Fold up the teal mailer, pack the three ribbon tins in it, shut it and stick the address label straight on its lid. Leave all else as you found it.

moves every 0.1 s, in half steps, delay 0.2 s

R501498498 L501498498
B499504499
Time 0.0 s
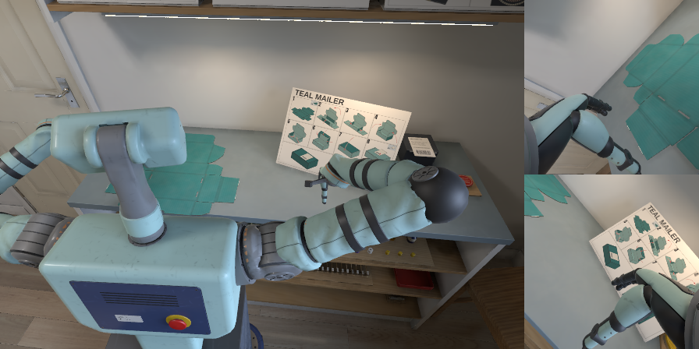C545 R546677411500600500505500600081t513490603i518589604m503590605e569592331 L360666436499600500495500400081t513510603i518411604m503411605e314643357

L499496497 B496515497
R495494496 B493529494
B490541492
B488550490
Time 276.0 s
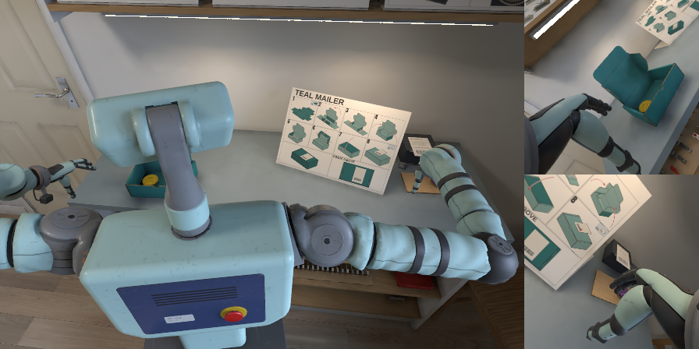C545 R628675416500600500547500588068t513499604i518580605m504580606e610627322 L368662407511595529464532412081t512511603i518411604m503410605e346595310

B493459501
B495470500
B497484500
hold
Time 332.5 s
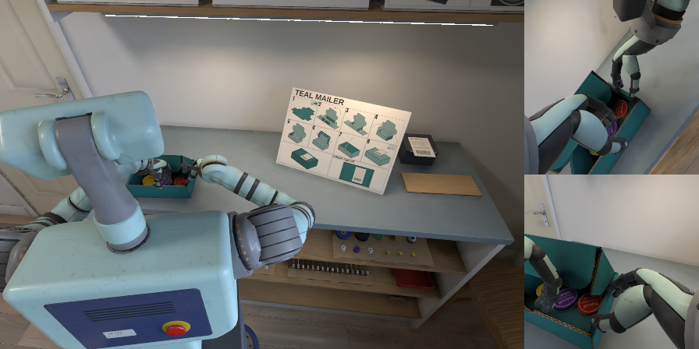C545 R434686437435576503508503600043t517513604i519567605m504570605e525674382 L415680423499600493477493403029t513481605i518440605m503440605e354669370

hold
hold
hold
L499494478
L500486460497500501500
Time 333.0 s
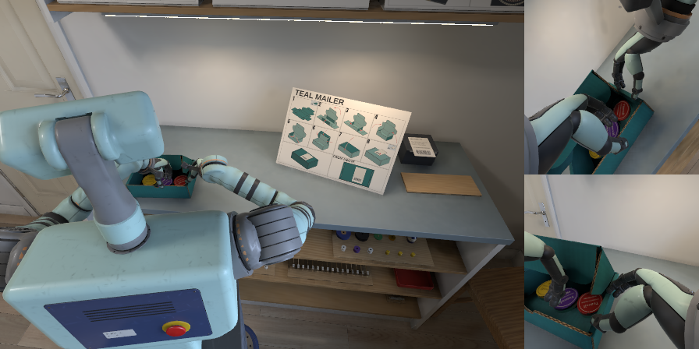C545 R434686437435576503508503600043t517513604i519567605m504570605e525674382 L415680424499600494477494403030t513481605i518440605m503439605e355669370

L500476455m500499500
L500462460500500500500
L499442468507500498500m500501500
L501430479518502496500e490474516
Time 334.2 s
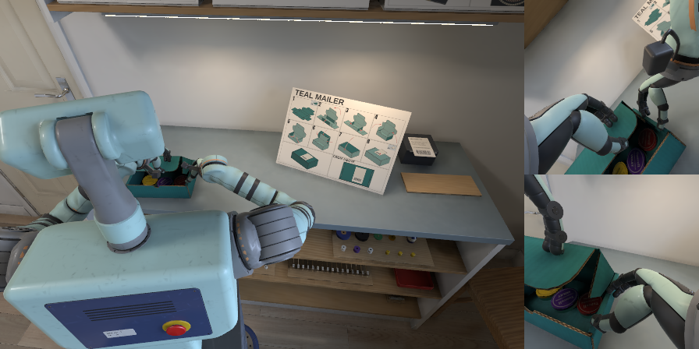C545 R434686437435576503508503600044t517512604i519566605m504570605e525674382 L418664428507596529478530407029t513481605i518440605m504440605e354670369

L498496510507500498500
L499498519514500497500
L500512513514500497500
L499526504511500498500
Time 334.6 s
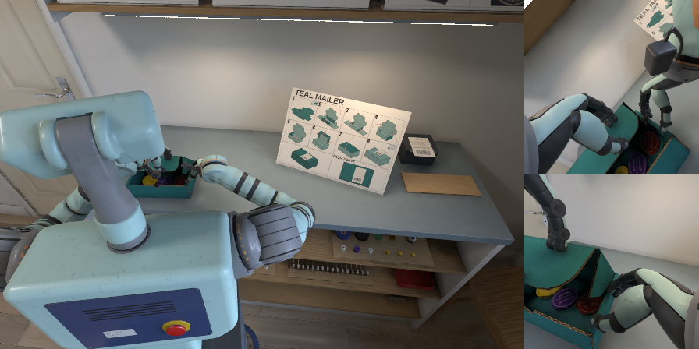C545 R434686437435576503508503600044t517512604i519566605m504570605e525674382 L418664429508595531478532408030t513482605i518440605m504440605e353670368

L498532506t500498499
L498530512497500501500i500499501m500496502
L499522521491500501500m500494502
L502514529487500501500i500496501
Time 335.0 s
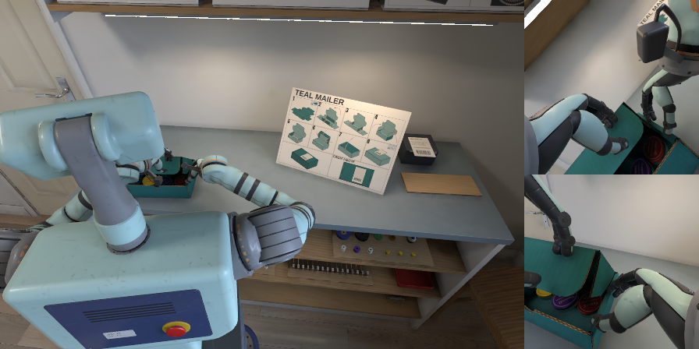C545 R434686436435576503508503600045t517512604i519569605m504570605e525674382 L418668431509592539479540411026t513481605i518442604m504444604e351673364

Rt498497500i498497500 L504506529483500505500t500501500i500495501m500492502
Rt499498500 L506502525483500505500
Ri497492501 L505500515489502502500i501493501m500492502
Ri497490501 Lm500492503
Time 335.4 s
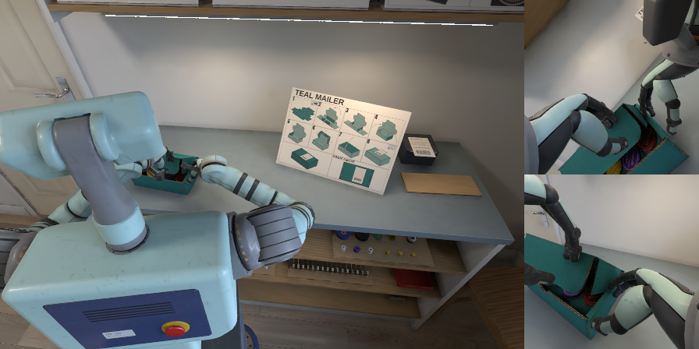C545 R434687437436576503508503600052t513509604i520577605m504570605e525675382 L418670436507595530478531407026t513481604i517443605m503443604e354670369

Ri496488501 Li501493501
Ri496486500 Li501493501m500493502
Ri496485500 Lm500493502
Ri496484500 Li500493501
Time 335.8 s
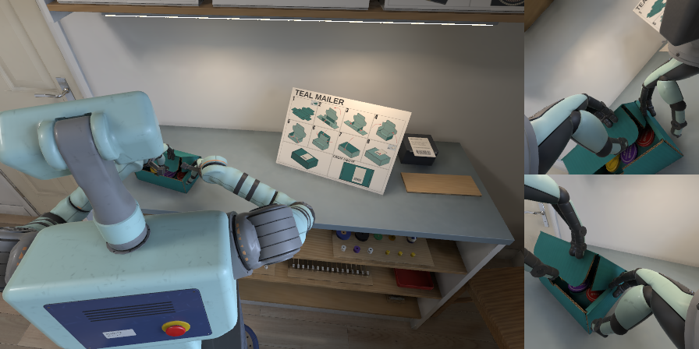C545 R434687437436576504508502600053t513508604i520578605m504570605e525675382 L418670436507596528478528407029t513482604i518441605m503440605e354669369

Ri496484499
Ri496484499 L503504503500500500500t500498500i500499501m500500501
Ri496484499 L503506503512504496500t500496500i500504500m500504500
Ri496486499 L501508503526510493500t500496500i500505500m500505500
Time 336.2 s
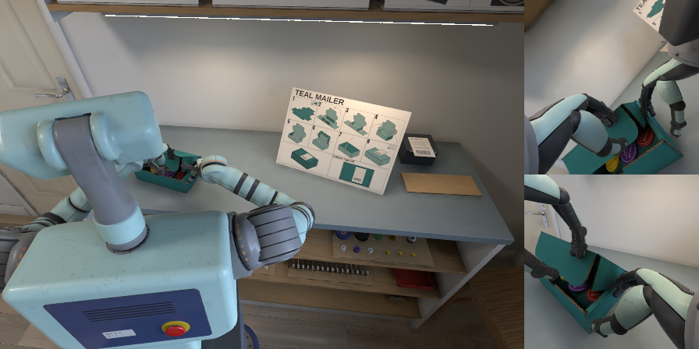C545 R434686437435576504508502600051t513508604i519573605m504570605e525675382 L418670436507596528478529407030t513482604i518440605m503439605e354669369

L502506501532508493500t500496500i500504500m500505500
Ri496487499 L502506501533502491500t500496500i500502500
L502506501534500489500i500500501
L502506501536500488500i500499500m500501500
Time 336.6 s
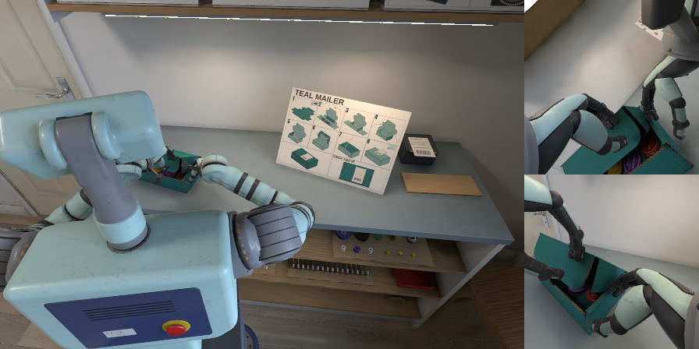C545 R434686437435576504508502600050t513508604i518570605m504570605e525675382 L418671437513588545475547415017t513478604i517448604m503447605e350674361

Ri496488499 L502508501536500488500t501485495i500507498m500505498
Ri498496499 L502508501536500490500t503473488i499516493m501510496
Ri501508501 L501506498536500490500t503472487i499518493m501510496
Ri503511501 L500506496536500488500t499510504i501492503m500495502e522536446
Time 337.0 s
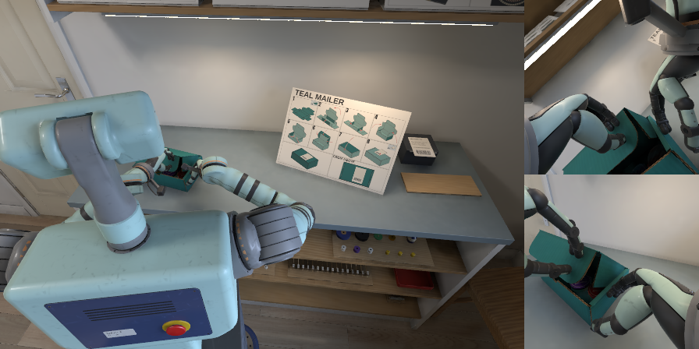C545 R434688437436577502508504600044t513508604i515558604m504570605e525675381 L419672438519572567480569431006t513469603i517453603m503450604e350681350

Ri503512501 L499506497536500488500t500513505
Ri503509500 L501506498534500489500
Ri502506500 L501506498521500495500t500509502i501496501
Ri502504500 Lt500505501i500499500
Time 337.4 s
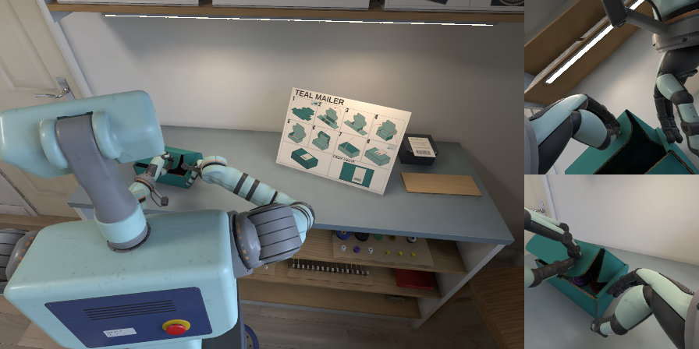C545 R434688437436577502508504600048t513508604i516568605m504570605e525675382 L419672439524553581486585449004t513467602i517451605m504451604e354687341

L500500500503500499500t500504501
hold
Ri501500500
hold
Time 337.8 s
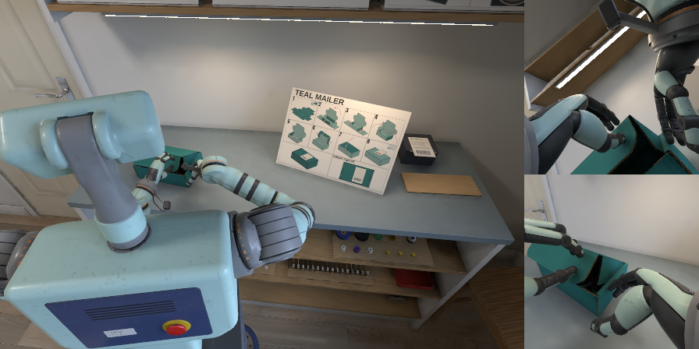C545 R434688437436577502508504600051t513508604i518573605m504570605e525675382 L419673439525545586487589457015t513475605i518448605m504447605e359691336

Ri500499500
Ri500498500 L501496496
Lt501500500
Ri500498500
Ri500498500 Lt500499500
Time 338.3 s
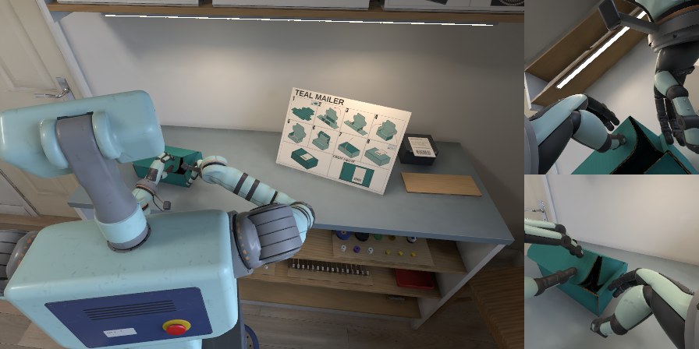C545 R434688437436577502508504600051t513508604i518572605m504570605e525675382 L419673439525545586488590457016t512476605i518448605m504447605e359691336

Lt500499500
Ri499499500 Lt500499500
R503492503500508500500 Lt500499500
R505484508500520500500
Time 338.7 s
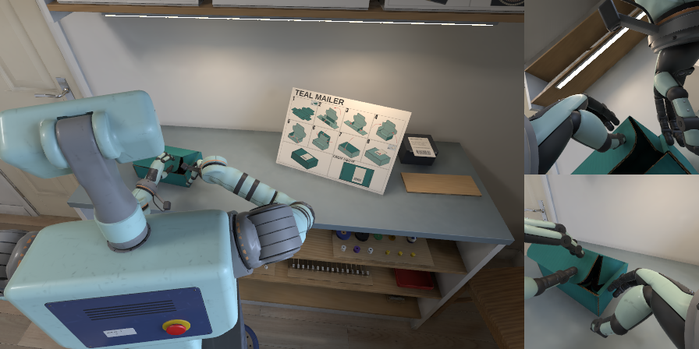C545 R434688437436577502508504600050t513508604i518571605m504570605e525675382 L419673439525545586488590457015t513474605i518448605m504447605e359691336

R505480517500528500500
R502478529500528500500
R497484542500522500500
R492498557e475480527
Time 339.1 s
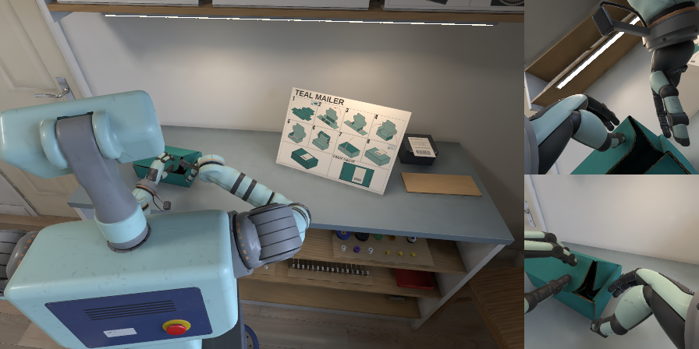C545 R435685439436577510520504598050t513508604i517570605m504570605e521676381 L419673439525545586488590457013t513473605i518448605m504447605e359691336

R492506550 Lt500501500
R495508524
R499510502
R501514496
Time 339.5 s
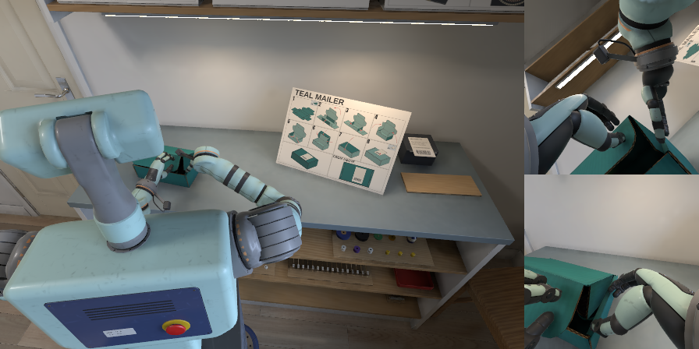C545 R433685450438577515530505595050t513508604i517570605m504570605e516673386 L419673439525545586488590457013t513473604i518448605m504447605e359691336

R499514497
Rt498500500 Lt500501500
R498512499
Rt496499500
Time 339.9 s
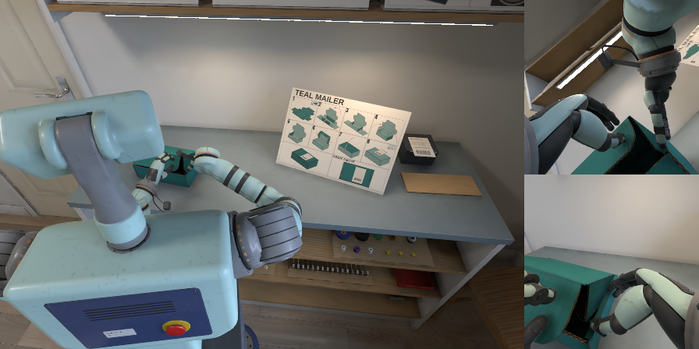C545 R433686451437576516530504595050t515508604i519571605m504570605e515674386 L419672438525544586488590457014t513473604i518448605m504447605e359691336

Rt495499500
Ri497500500 L499498504497500501500t499508500i500494500m500494500
Rt494500500 L497496509495502502500t499516500i500488500m500489500
L496496511t499521499i500486500m500486500
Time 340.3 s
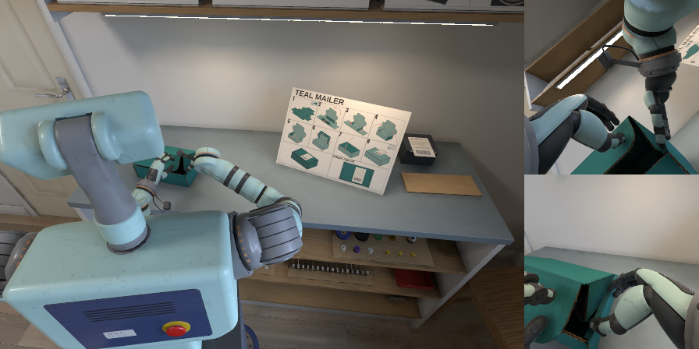C545 R433686451437576516529504595050t516508604i519571605m504570605e516674386 L419673438525544586488590457014t513473604i518448605m504447605e359691336

Rt493500500 L498498510t499519499m500490500
Ri497500500 L503498510t499514499
Rt493500500 L503498510503500499500
Rt492499500 L502498511t500503500
